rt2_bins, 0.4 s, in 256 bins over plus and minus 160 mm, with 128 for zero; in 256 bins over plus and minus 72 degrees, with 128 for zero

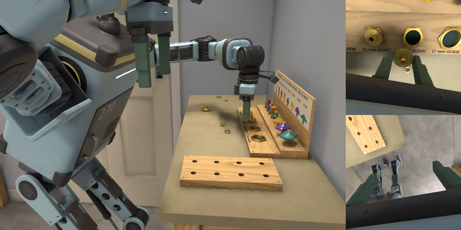R 349 -275 301, 1 -1 -100, 0 -100 1, 110. L 523 188 63, -1 0 -100, -8 -100 0, 38. Base. Camera 509 -751 396, -25 91 -33, 97 25 -4

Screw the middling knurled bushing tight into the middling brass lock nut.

0 128 128 128 128 128 128 0 150 118 119 128 128 143 191 128 128 128
